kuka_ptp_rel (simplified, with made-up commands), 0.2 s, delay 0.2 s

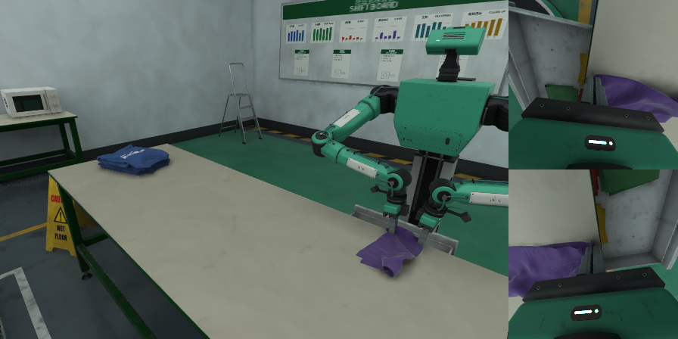R joints 64 18 -92 99 64 -80 -7, 486 23 819, 0 8 -100, -100 1 0, 3. L joints 58 39 -85 109 64 -78 -20, 487 127 822, 0 -10 -99, 100 0 0, 3. Torso joints 689. Base. Camera 1565 293 1459, -68 -64 -37, -69 73 0

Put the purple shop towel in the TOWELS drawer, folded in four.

R: PTP_REL {A1 -0.08, A2 0.15, A3 -0.06, A4 0.57, A5 -0.22, A6 -0.09, A7 0.45}
R: GRIP(17.8)
L: GRIP(0.7)
